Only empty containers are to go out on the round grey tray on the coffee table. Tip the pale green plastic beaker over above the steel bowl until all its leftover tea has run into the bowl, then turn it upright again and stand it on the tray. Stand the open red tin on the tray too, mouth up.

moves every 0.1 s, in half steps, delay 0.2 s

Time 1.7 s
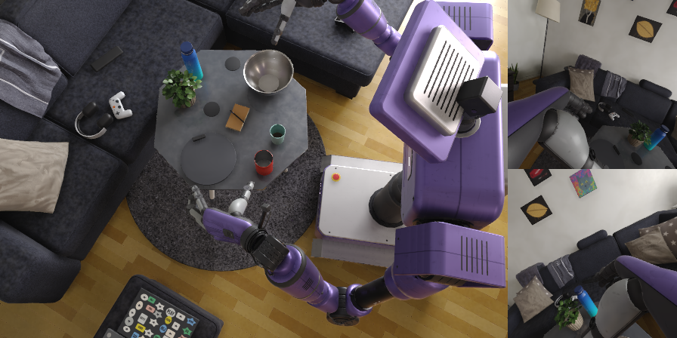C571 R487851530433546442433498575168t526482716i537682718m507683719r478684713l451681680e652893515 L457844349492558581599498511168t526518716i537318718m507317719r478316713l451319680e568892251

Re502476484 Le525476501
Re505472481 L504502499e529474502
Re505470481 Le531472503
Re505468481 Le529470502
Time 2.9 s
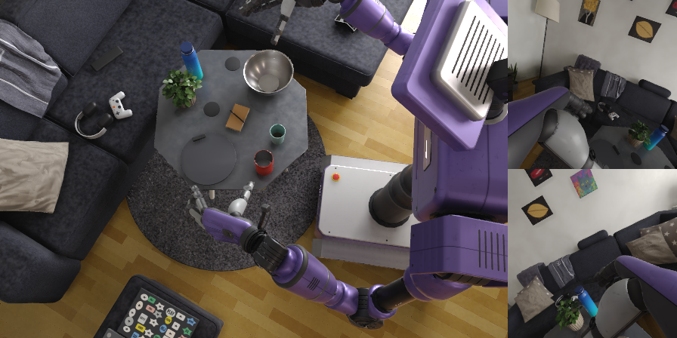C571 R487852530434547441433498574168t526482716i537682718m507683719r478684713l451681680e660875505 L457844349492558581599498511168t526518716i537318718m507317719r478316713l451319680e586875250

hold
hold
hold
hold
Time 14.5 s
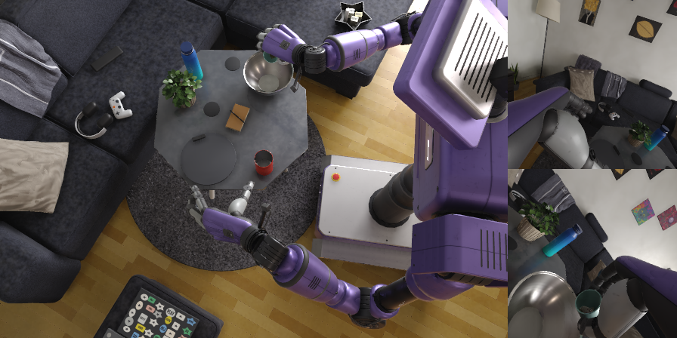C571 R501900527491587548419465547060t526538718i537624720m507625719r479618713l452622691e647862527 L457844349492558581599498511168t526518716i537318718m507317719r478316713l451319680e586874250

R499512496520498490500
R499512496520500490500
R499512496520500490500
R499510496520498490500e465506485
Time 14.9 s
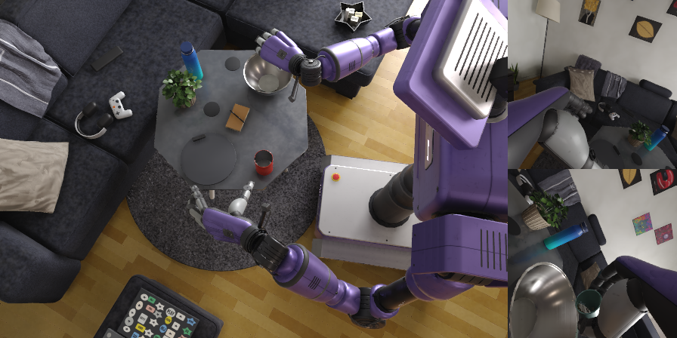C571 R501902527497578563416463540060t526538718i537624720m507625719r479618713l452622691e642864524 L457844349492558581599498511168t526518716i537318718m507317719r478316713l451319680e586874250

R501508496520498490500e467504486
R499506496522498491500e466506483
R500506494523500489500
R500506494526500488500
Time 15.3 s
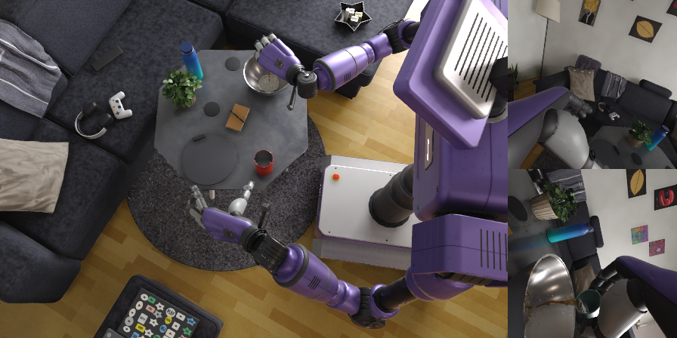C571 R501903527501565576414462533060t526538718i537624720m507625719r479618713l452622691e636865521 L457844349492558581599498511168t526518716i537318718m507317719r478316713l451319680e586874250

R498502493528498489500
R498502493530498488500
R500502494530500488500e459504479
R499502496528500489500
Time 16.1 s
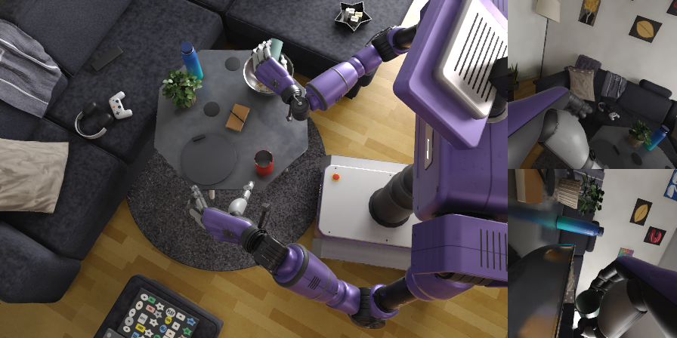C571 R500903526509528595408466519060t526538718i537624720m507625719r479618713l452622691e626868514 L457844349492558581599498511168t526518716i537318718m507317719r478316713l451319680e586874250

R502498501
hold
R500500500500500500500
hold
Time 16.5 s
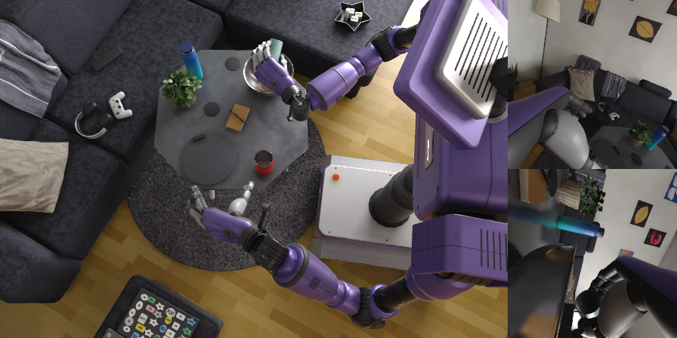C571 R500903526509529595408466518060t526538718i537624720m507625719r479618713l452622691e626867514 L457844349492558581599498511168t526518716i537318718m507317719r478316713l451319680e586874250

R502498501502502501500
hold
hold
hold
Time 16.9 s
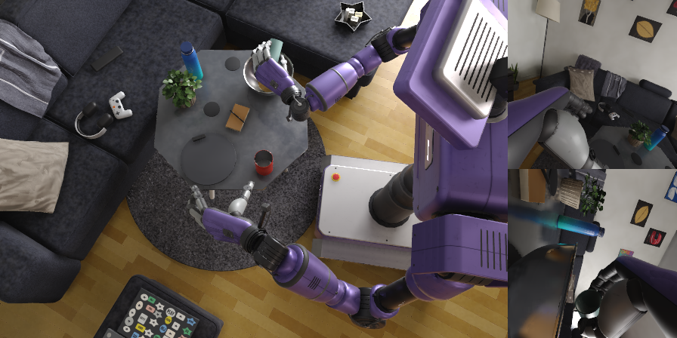C571 R500903526509528595408466519060t526538718i537624720m507625719r479618713l452622691e626868514 L457844349492558581599498511168t526518716i537318718m507317719r478316713l451319680e586874250

hold
hold
hold
hold
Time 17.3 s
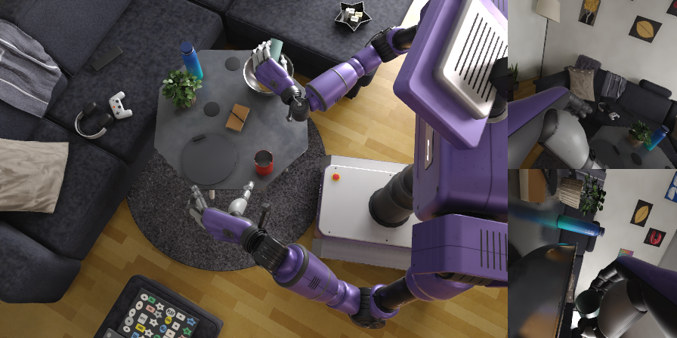C571 R500903526509528595408466519060t526538718i537624720m507625719r479618713l452622691e626868514 L457844349492558581599498511168t526518716i537318718m507317719r478316713l451319680e586874250

hold
hold
R501496503495500502500t502514497m500495498
R501492503488498504500
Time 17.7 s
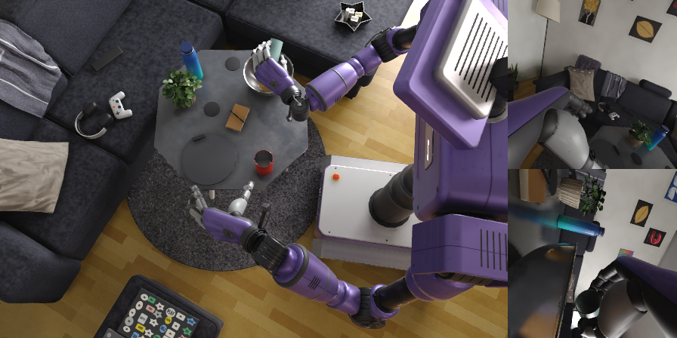C571 R500903526509528595408466519060t526538718i537624720m507625719r479618713l452622691e626868514 L457844349492558581599498511168t526518716i537318718m507317719r478316713l451319680e587874250

R503486503479498505500
R506484502472498507500
R503480503467498509500e517490523
R501480503466496511500
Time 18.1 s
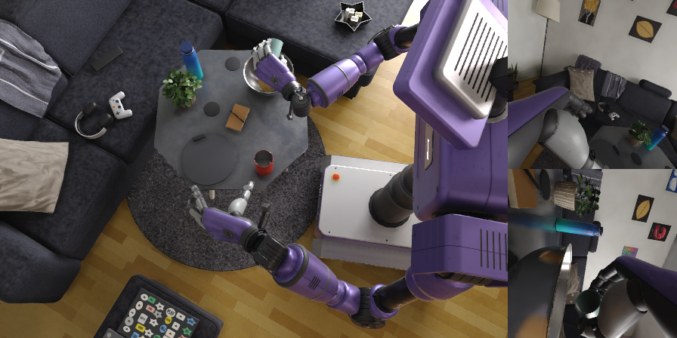C571 R500902526507543590409466523060t527538717i537624720m507625719r479618713l452622691e630867517 L457844349492558581599498511168t526518716i537318718m507317719r478316713l451319680e586874250

R498482499466498511500
R497482497469498510500
R493482491469498510500
R489482483469498510500
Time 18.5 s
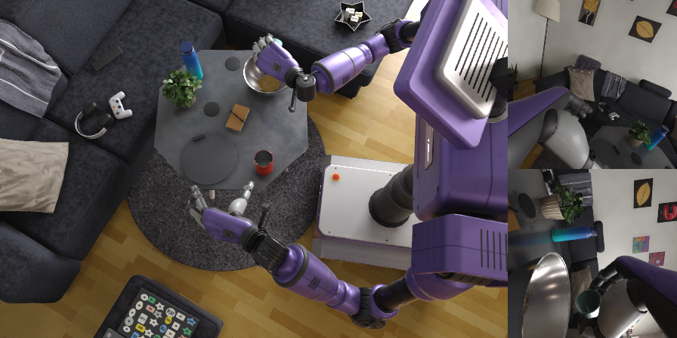C571 R499900525501567575410468530060t527538717i537624720m507625719r479618713l452622691e635864522 L457844349492558581599498511168t526518716i537318718m507317719r478316713l451319680e586874250

R485480477469498510500e494500500
R478478467469498510500e487502495
R471478456469498510500e481508482
R466478447468498512500e474512473
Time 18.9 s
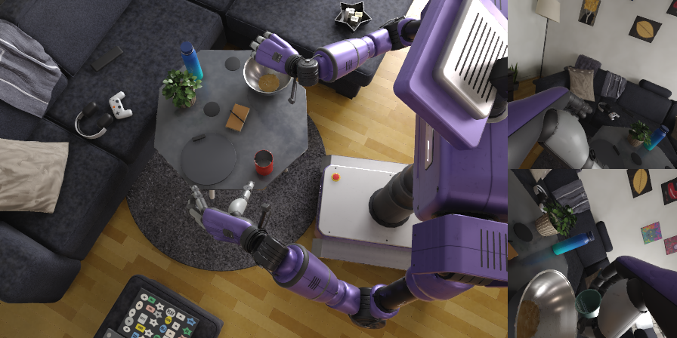C571 R495897518495584554411471536060t527538717i537624720m507625719r479618713l452622691e637864524 L457844349492558581599498511168t526518716i537318718m507317719r478316713l451319680e586874250

R460476439468498512500
R459476436466498511500
R457478436466498511500
R457480436466498511500t500514498i500490498m501495499
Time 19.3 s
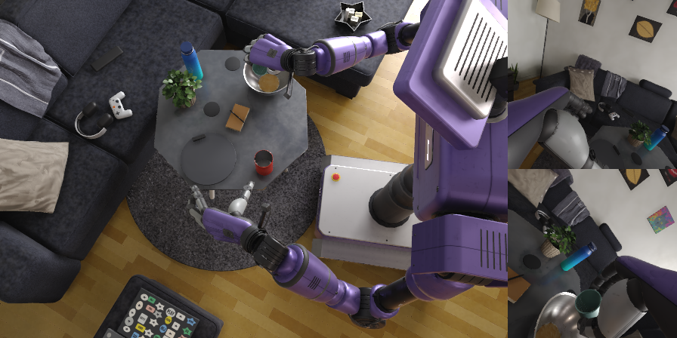C571 R486893504488595530413476542060t527538717i537624720m507625719r479618713l452622691e632867518 L457844349492558581599498511168t526518716i537318718m507317719r478316713l451319680e586874250

R456484433468498512500e470512466
R455488430468498512500
R454498428466498511500
R451506425465496513500
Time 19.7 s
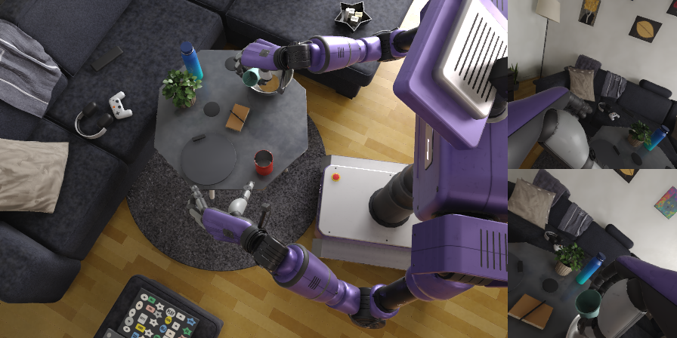C571 R475890487482598504413482546060t526538717i537624720m507625719r479618713l452622691e625869510 L457844349492558581599498511168t526518716i537318718m507317719r478316713l451319680e586874250

R451518425467498514500
R451526425470500512500
R451534423472500511500
R453542423474500512500e491514450
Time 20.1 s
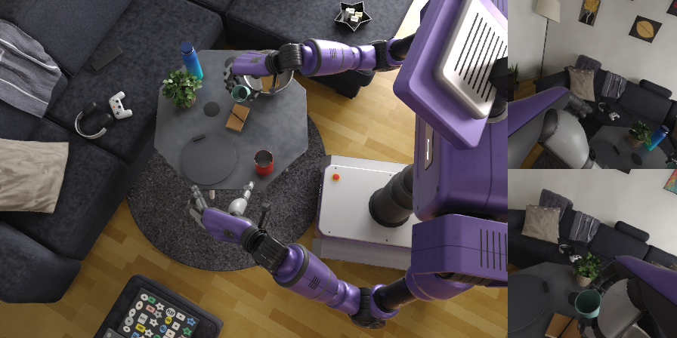C571 R463894468477595478413489548060t526538718i537624720m507625719r479618713l452622691e621873499 L457844349492558581599498511168t526518716i537318718m507317719r478316713l451319680e586874250

R455550426474500512500e494514453
R456550429474500512500e491514448
R456550427475500510500e488510451
R455550426477502511500e480500480
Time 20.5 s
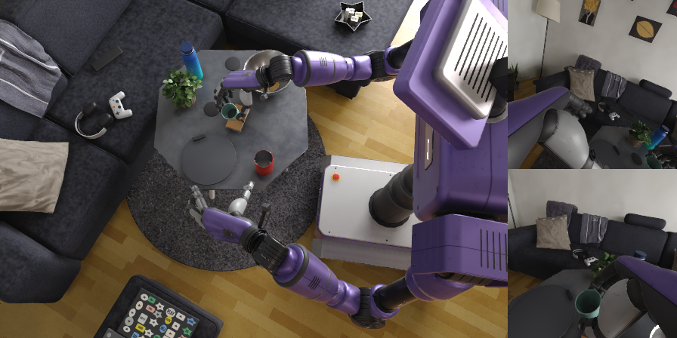C571 R452904450473587459412495547060t526538718i537624720m507625719r479618713l452622691e618876490 L457844349492558581599498511168t526518716i537318718m507317719r478316713l451319680e586874250

R456554427477502511500e477498481
R459556432477502511500e476496483
R470560447482502508500e477494494
R481560470489504507500e483500488
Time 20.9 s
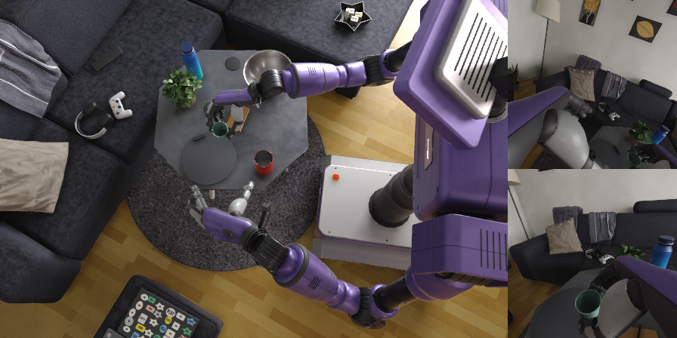C571 R441915432470576443411500546060t526538718i537624720m507625719r479618713l452622691e613874487 L457844349492558581599498511168t526518716i537318718m507317719r478316713l451319680e587874250

R494552487
R502542494
R504528499501504503500
R504524501
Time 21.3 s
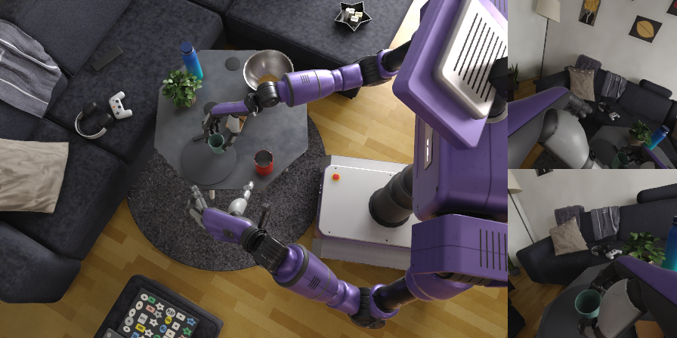C571 R437925427468572438412500547060t526538718i537624720m507625719r479618713l452622691e611875486 L457844349492558581599498511168t526518716i537318718m507317719r478316713l451319680e586874250

R502518501
R502512501t502515498i499491498
hold
hold
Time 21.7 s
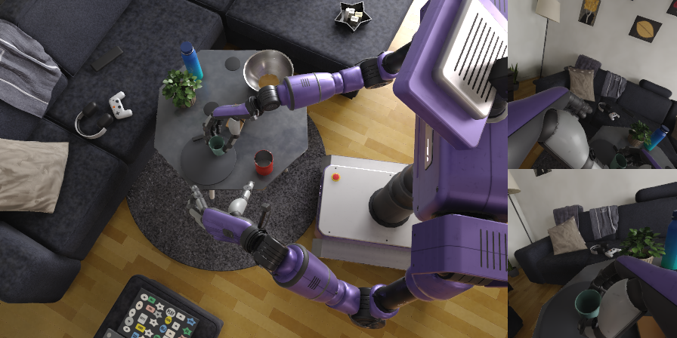C571 R437930427467572439412500548060t526538718i537624720m507625719r479618713l452622691e612875484 L457844349492558581599498511168t526518716i537318718m507317719r478316713l451319680e586874250

hold
R502500501
hold
hold
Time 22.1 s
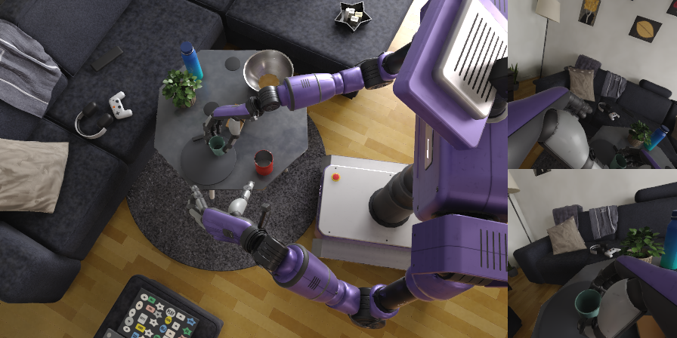C571 R438930427466572439412499548060t527538718i537624719m507625719r479618713l452622691e612875484 L457844349492558581599498511168t526518716i537318718m507317719r478316713l451319680e586874250

hold
hold
hold
hold
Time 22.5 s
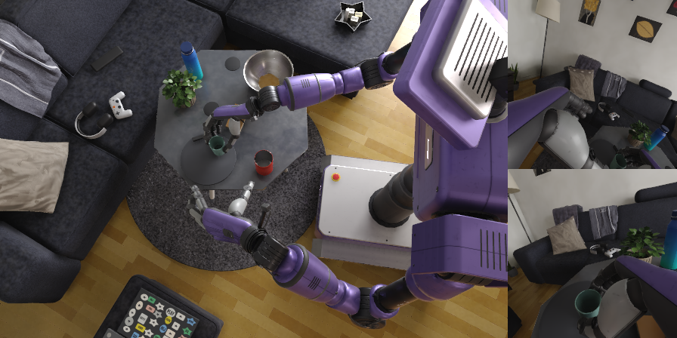C571 R438930427466572439412499548060t527538718i537624719m507625719r479618713l452622691e612875484 L457844349492558581599498511168t526518716i537318718m507317719r478316713l451319680e586874250

hold
hold
hold
hold
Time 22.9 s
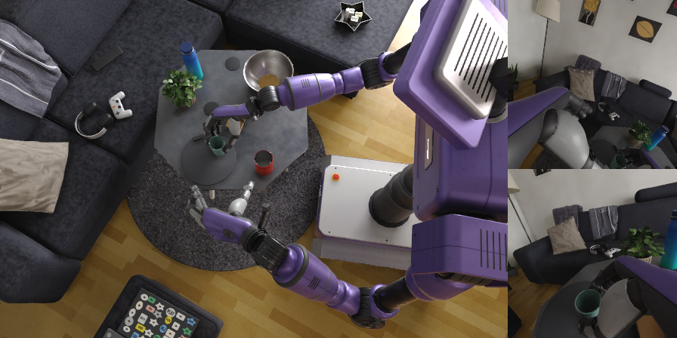C571 R438930427466572439412499548060t527538718i537624719m507625719r479618713l452622691e612875484 L457844349492558581599498511168t526518716i537318718m507317719r478316713l451319680e586874250

hold
hold
hold
hold
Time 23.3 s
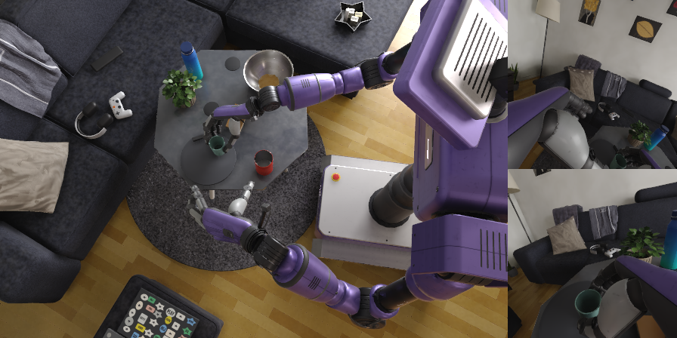C571 R438930427466572439412499548060t527538718i537624719m507625719r479618713l452622691e612875484 L457844349492558581599498511168t526518716i537318718m507317719r478316713l451319680e586874250

hold
hold
hold
hold
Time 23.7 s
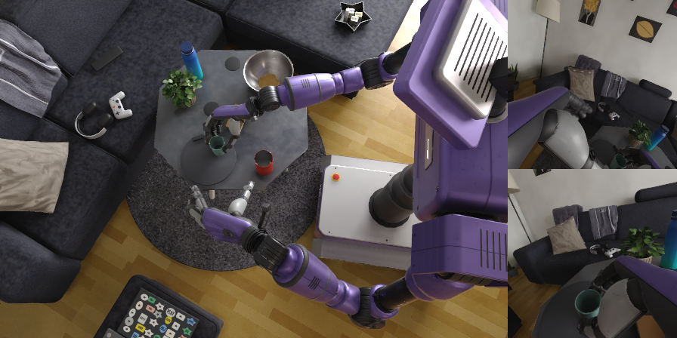C571 R438930427466572439412499548060t527538718i537624719m507625719r479618713l452622691e612875484 L457844349492558581599498511168t526518716i537318718m507317719r478316713l451319680e586874250

hold
hold
Rt500514497
hold
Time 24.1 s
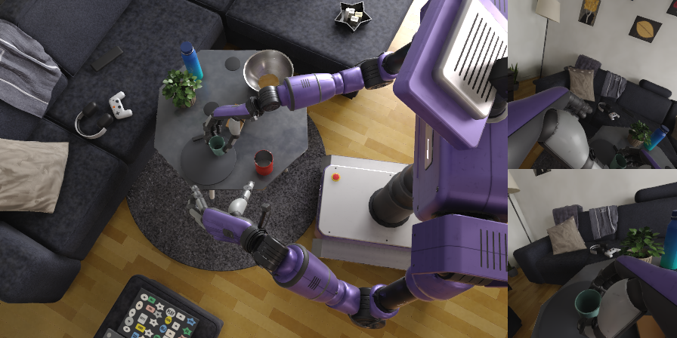C571 R438930427466572439412499548060t527538718i537624719m507625719r479618713l452622691e612875484 L457844349492558581599498511168t526518716i537318718m507317719r478316713l451319680e586874250

hold
hold
hold
hold
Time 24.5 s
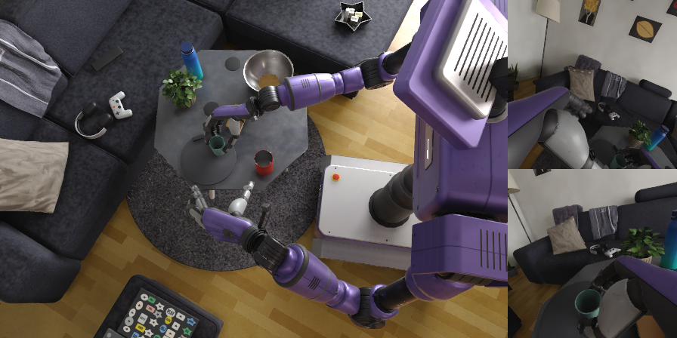C571 R438930427466572439412499548060t527538717i537624719m507624719r479618713l452622691e612875484 L457844349492558581599498511168t526518716i537318718m507317719r478316713l451319680e586874250

hold
hold
hold
hold
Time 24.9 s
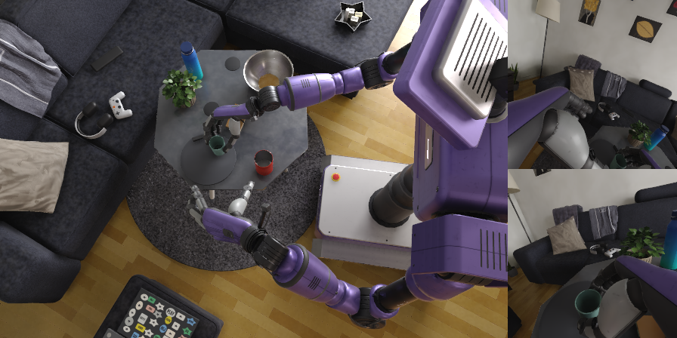C571 R438930427466572439412499548060t527538717i537624719m507624719r479618713l452622691e612875484 L457844349492558581599498511168t526518716i537318718m507317719r478316713l451319680e586874250

hold
hold
hold
hold
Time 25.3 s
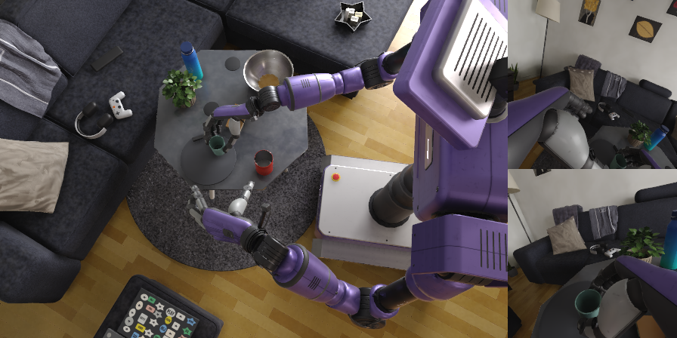C571 R438930427466572439412499548060t527538717i537624719m507624719r479618713l452622691e612875484 L457844349492558581599498511168t526518716i537318718m507317719r478316713l451319680e586874250

hold
hold
hold
hold
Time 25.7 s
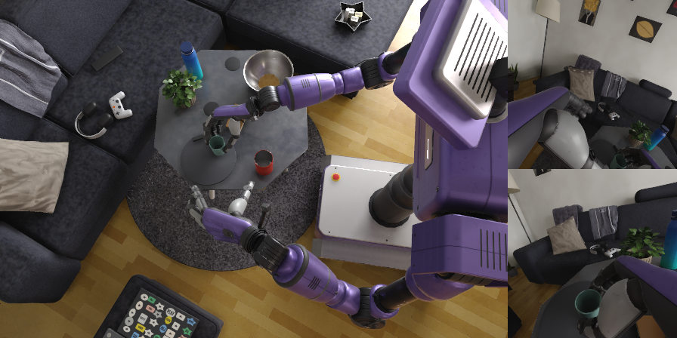C571 R438930427466572439412499548060t527538717i537624719m507624719r479618713l452622691e612875484 L457844349492558581599498511168t526518716i537318718m507317719r478316713l451319680e586874250

hold
hold
hold
hold
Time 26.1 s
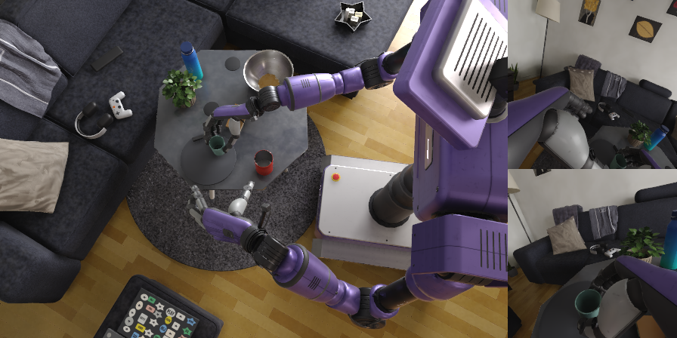C571 R438930427466572439412499548060t527538717i537624719m507624719r479618713l452622691e612875484 L457844349492558581599498511168t526518716i537318718m507317719r478316713l451319680e586874250

hold
Rt499514498
hold
hold
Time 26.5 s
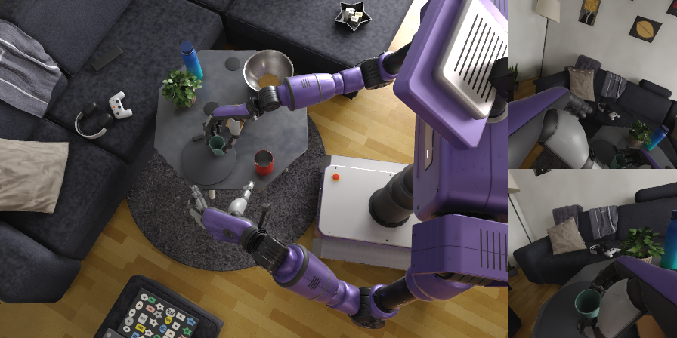C571 R438930427466572439412499548060t527538717i537624719m507624719r479618713l452622691e612875484 L457844349492558581599498511168t526518716i537318718m507317719r478316713l451319680e586874250

hold
Rt499512498i500492499m500496499
Rt500505499i500497499m500498499
Rt500499500i500501500m500501500
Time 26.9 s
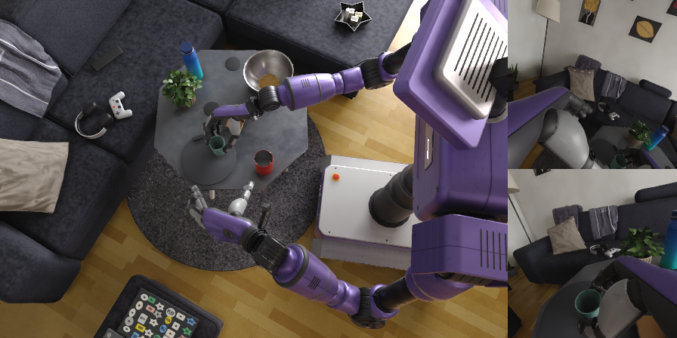C571 R438930427466572439412500548060t527538718i537624719m507625719r479618713l452622691e612875484 L457844349492558581599498511168t526518716i537318718m507317719r478316713l451319680e586874250

Rt500498500i500502500m500502500r500502500l500502500
Rt500497500i500503500m500503500r500504500l500504500
Rt500496500i500504500m500504500r500505500l500505500
Rt500495500i500506500m500506500r500513500l500513500
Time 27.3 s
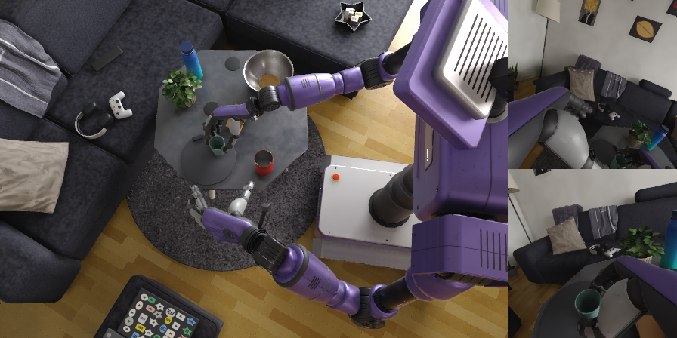C571 R438930427466572439412500548065t527536718i537627719m507627719r479620713l452624691e612875484 L457844349492558581599498511168t526518716i537318718m507317719r478316713l451319680e586874250

hold
Rt499498500
hold
hold
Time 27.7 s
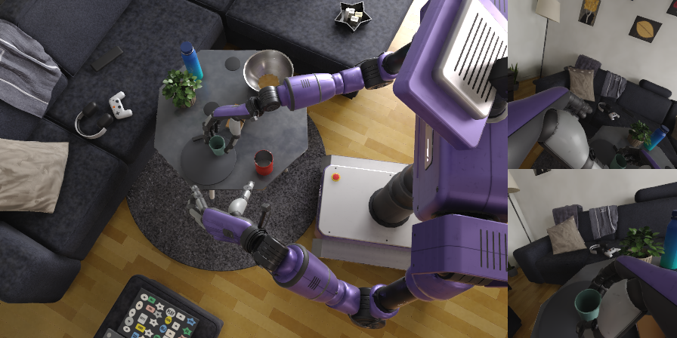C571 R438930427466572439412499548075t527531718i537632719m507633719r479633713l452637691e612875484 L457844349492558581599498511168t526518716i537318718m507317719r478316713l451319680e586874250

hold
hold
hold
hold
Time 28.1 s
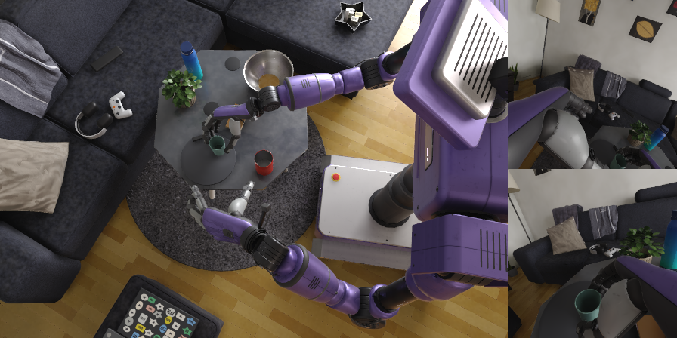C571 R438930427466572439412499548076t526531718i537633719m507633719r479633713l452637691e612875484 L457844349492558581599498511168t526518716i537318718m507317719r478316713l451319680e586874250

R505488504t500493500i500507500m500507500r500507500l500507500 L509506505t500493501i500507501m500508500r500508500l500505503
R507478511t500485500i500515500m500515500r500515500l500515500 L516518510t500489501i500512501m500512500r500512500l500509505
R511464521 L527536518497500501500t500487501i500513500m500512500r500512500
R518452528 L537552528496500501500t500487500i500511500m500512500r500512500l501508504
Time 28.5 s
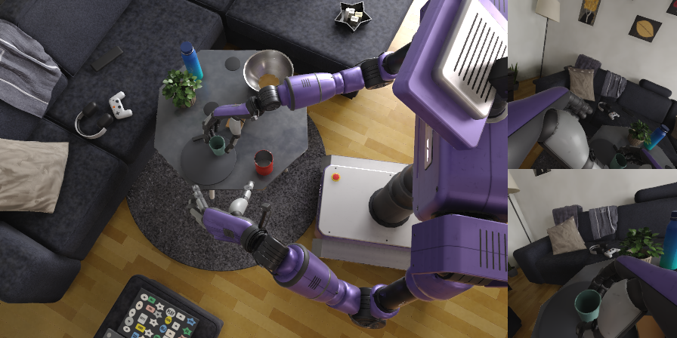C571 R438928428466572440412499548091t526524718i537640720m507640719r478641713l451645692e613876485 L458846350492558581599498511160t526511717i537326720m507325719r478324713l451324683e588875250

R525436537498502499500 L546566536496500501500t500488500i500512500m500512500r500512500l501509504
R532426548498506499500 L553574541496502501500t500490500i500505500m500512500r500511500l501509504
R536424558498508499500e521494535 L557578542494502500500i500505500m500505500r500505500l500503501
R539430563498510499500e524492539 L555580541492500499500i500502500m500501500r500503500l500504502
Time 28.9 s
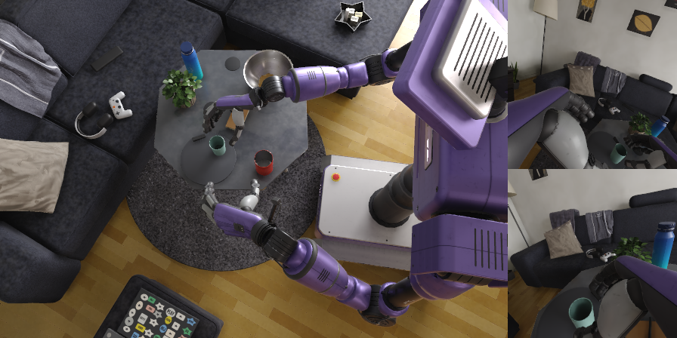C571 R443915437463572441415499552105t526516718i537647719m507647719r478648713l451652691e619876490 L467860357492561579599499510129t527495718i537340719m507340719r478339713l452336688e601879253

R543442569498510499500e528494540 L555580543492500499500t500490501i500507501m500501500
R546454572499508497500e532494539 L555578543492502499500t500498500i500501500
R543464569498506499500 L553578541492502499500t500492500i500504500m500504500e535502498
R536474560498504499500 L551578542494502498500t500505499i500498499m500501500e523496483
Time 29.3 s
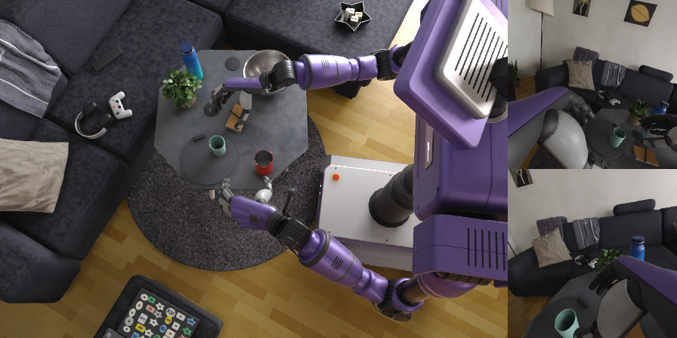C571 R452901453458572445420499560105t526516718i537647719m507647719r478648713l452652691e629876496 L479879366492566575599500510118t527488718i537345720m507343719r478342713l452340690e616881258

R527486542 L548580543494502498500e527500501
R516490525 L545580546494502498500i500498500e530504517
R509496512 L537572545t500502500e508500501
L526560539498500499500e493500495
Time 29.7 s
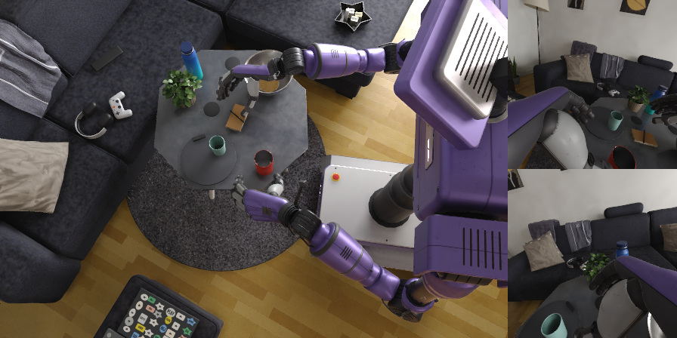C571 R458897463456572445422500562105t526516718i537647719m507647719r479648713l452652691e635874502 L489897376493569572600500509122t526492717i537343719m507344719r478342713l452340690e625881258

L511540528e490502505
L506522519
L502506507
hold
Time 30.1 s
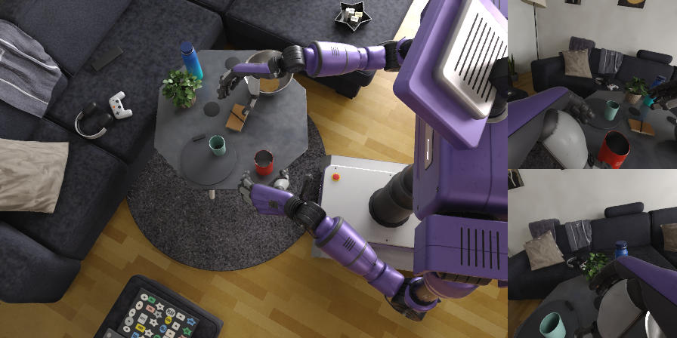C571 R458897463457572445421500562105t526516718i537647719m507647719r478648713l452652691e635874503 L493907383493570571600500509123t526493717i537344719m507344719r478342713l452340690e627882259

hold
hold
L502498501
hold
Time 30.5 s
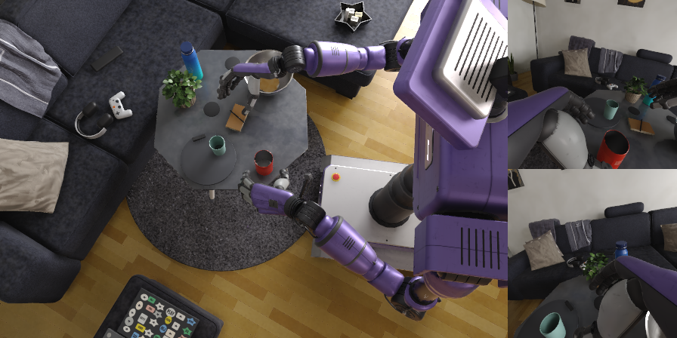C571 R458897463457572445421500562105t526516718i537647719m507647719r479648713l452652691e635874503 L493907383493570571600500509123t526493717i537344719m507344719r478342713l452340690e627882259

hold
hold
hold
hold
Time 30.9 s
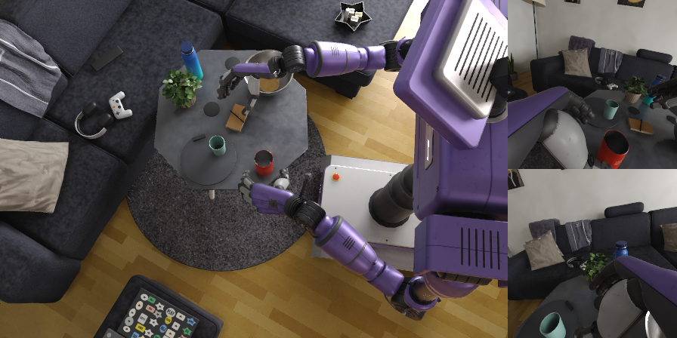C571 R458897463457572445421500562105t526516718i537647719m507647719r479648713l452652691e635874503 L493907383493570571600500509123t526493717i537344719m507344719r478342713l452340690e627882259

hold
hold
hold
hold
